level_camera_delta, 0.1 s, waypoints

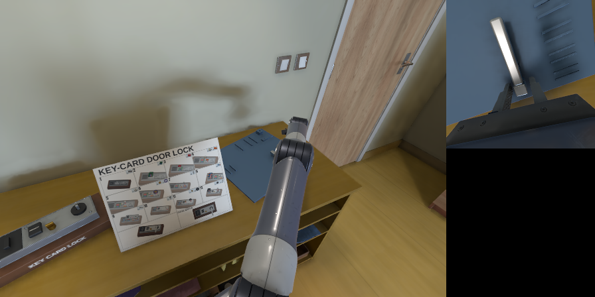R 307 705 729, 0 100 0, 85 0 53, 38. Base. Camera 734, 0 64 77, 100 0 0

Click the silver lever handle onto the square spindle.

R500500500499499500462 B500500500
